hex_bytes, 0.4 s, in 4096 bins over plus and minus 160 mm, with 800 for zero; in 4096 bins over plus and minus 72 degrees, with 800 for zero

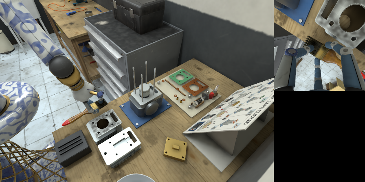R -218 543 424, 19 98 10, -79 22 -58, 43, tips 0 -26 146, 30 10 148, -30 10 148. Base. Camera 622, -3 73 68, 100 4 0

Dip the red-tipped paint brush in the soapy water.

B897984E183C837516CD8800800800800800800800800800800800800
